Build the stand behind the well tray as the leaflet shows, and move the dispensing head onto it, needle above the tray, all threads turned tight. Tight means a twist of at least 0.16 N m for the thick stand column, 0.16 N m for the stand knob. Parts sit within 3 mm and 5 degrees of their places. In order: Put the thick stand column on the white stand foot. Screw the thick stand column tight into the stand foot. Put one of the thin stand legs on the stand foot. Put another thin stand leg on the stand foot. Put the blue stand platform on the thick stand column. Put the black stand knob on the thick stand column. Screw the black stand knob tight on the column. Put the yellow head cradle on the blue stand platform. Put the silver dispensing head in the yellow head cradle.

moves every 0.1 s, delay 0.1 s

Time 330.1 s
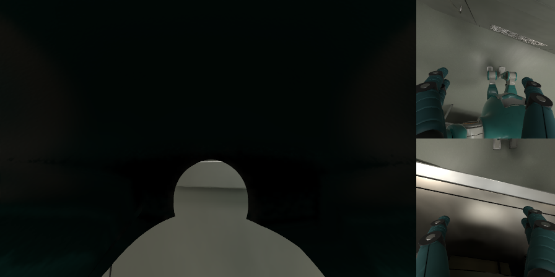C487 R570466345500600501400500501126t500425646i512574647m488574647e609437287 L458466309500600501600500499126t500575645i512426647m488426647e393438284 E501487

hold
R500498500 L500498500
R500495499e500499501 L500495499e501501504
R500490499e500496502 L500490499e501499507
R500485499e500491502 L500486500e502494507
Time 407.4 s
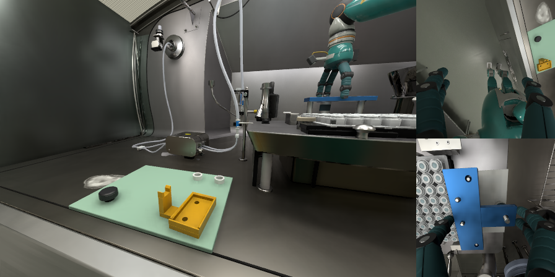C513 R604491368500600499529501596111t500433646i512562647m488562647e620449297 L419463244499600501571500571126t500575645i512426647m488426647e403440179 E455512

R500490500t500493500i500511500m500511500
R500490500t500493500
R500493500
hold
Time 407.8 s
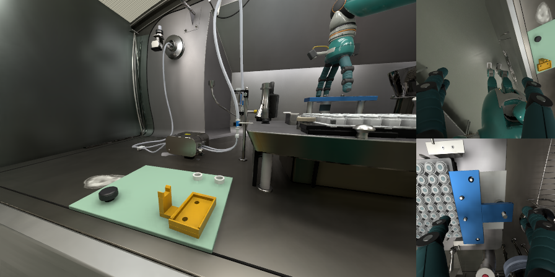C513 R604487368500600499529501596126t500426646i512573647m488573646e620448298 L419463244499600501571500571126t500575645i512426647m488426647e403440179 E455512

hold
hold
R492493492t500508500i500491500m500491500
R481487483t500512500i500488500m500488500e506501493
R468488472t500511500i500489500m500489500e509502488
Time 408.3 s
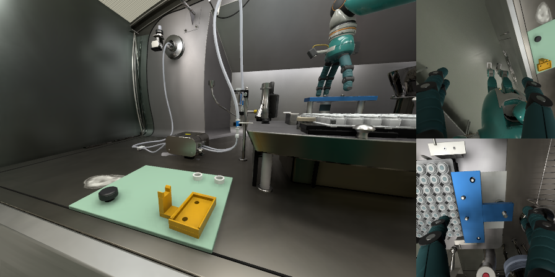C513 R601485366500600499529501596120t500430646i512568647m488568647e621448297 L419463244499600501571500571126t500575645i512426647m488426647e403440178 E455512

R457495464t500508499i500489499m500489499
R451502461t500506500i500489500m500489500
R449505461t500506500i500488500m500488500
R449507462500500501500t500506500i500488500m500487500
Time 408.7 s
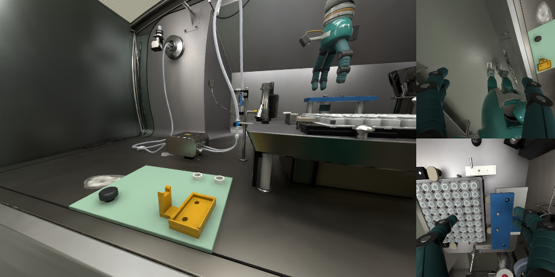C513 R583484351500600500529500596095t500441646i512553647m488553647e624448292 L419463244499600501571500571126t500575645i512426647m488426647e403440179 E455512

R449507462t500507499i500488500m500488500
R448507462t500508499i500488500m500488500
R447508462t500509500i500488500m500488500e489503519
R446509465t500509500i500489500m500489500e483505527
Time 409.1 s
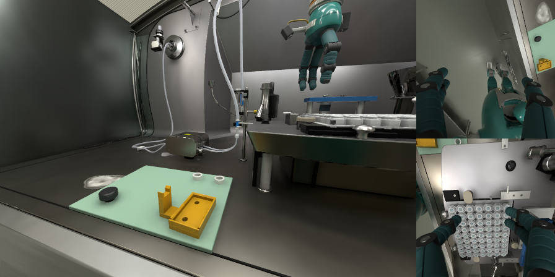C513 R561487334500600500529500596072t500450645i512539647m488539647e621448296 L419463244499600501571500571126t500575645i512426647m488426647e403440179 E455512

R445508468t500510500i500495500m500495500
R443509472t500509500i500496500m500496500
R441510476500500500500t500512500m500498500
R439511481t500503500i500496500m500496500
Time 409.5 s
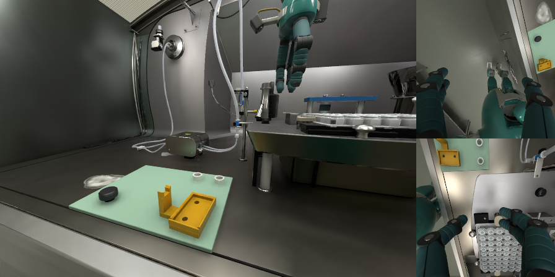C513 R537490321500600500529500596053t500461645i512531647m488531647e606450313 L419463244499600501571500571126t500575645i512426647m488426647e403440179 E455512

R438511486t500512498i500489498m500489498
R438512492t500502500i500498500m500499500e438508533
R438514495t500512498i500494499m500495499
R439516496t500499501i500505501m500506501
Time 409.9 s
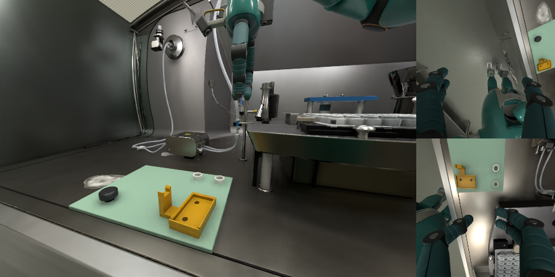C513 R511496315500600500529500596038t500470645i512525646m488525646e579455328 L419464244499600501571500571126t500575645i512426647m488426647e404440178 E455512

R440521496
R440523497501500501500
R442526497m500502500
R443528497e447513499
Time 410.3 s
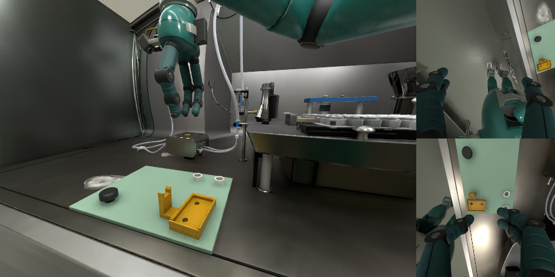C513 R484505313500600500529500596042t500470646i512529647m488530647e552461332 L419464244499600501571500571126t500575645i512426647m488426647e404440178 E455512

R445530497i500501500e449513495
R447531498
R452529499
R463527499
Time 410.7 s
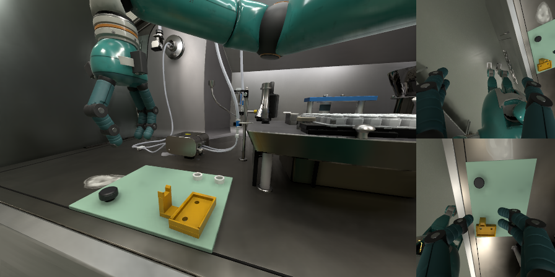C513 R461517311500600499529500596043t500469646i512530647m488530647e531467329 L419463244499600501571500571126t500575645i512426647m488426647e404440178 E455512

R476524500
R487523501
R496522501
R500515501
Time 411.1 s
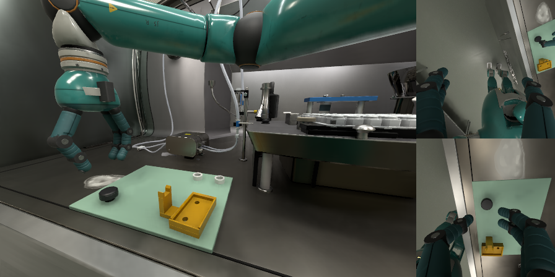C513 R451527310500600500529500596043t500469646i512530647m488530647e525473327 L419463244499600501571500571126t500575645i512426647m488426647e403440179 E455512

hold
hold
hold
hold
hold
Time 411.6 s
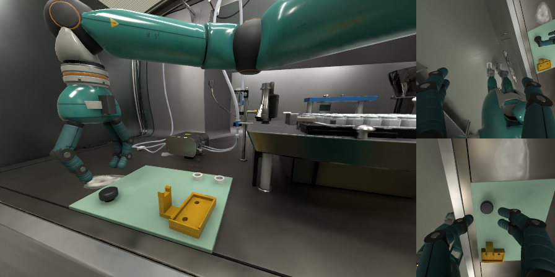C513 R452530310500600500529500596043t500469646i512530647m488530647e525473327 L419463244499600501571500571126t500575645i512426647m488426647e403440178 E455512

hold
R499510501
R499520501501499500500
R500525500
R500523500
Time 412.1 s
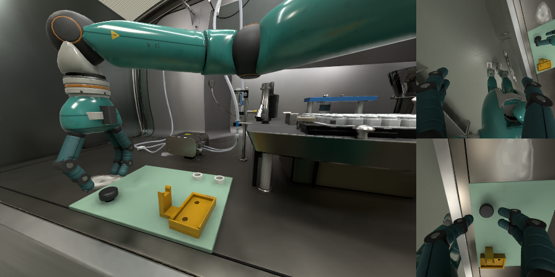C513 R451537311500600500528500596043t500469646i512530647m488530647e525477327 L419463244499600501571500571126t500575645i512426647m488426647e403440178 E455512

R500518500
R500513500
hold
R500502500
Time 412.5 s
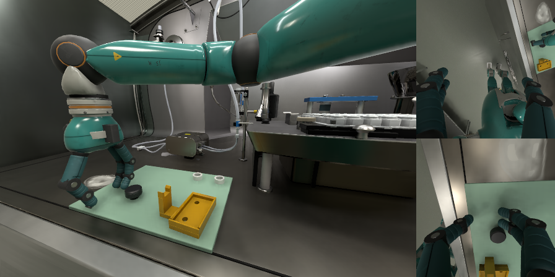C513 R451543311500600501528500596043t500469646i512530647m488530647e525480327 L419463244499600501571500571126t500575645i512426647m488426647e403440178 E455512

hold
hold
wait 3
R500486500
R502474501
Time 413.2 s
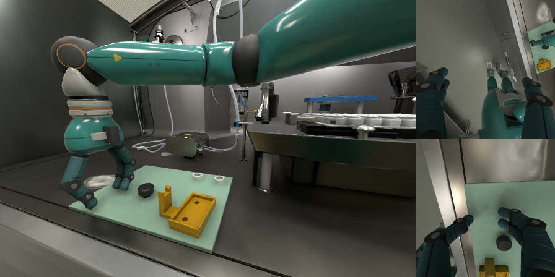C513 R451541311500600500528500596043t500469646i512530647m488530647e525479327 L419463244499600501571500571126t500575645i512426647m488426647e403440179 E455512

R511474503500500499500
R522483504
R528489505
R530493506499501500500
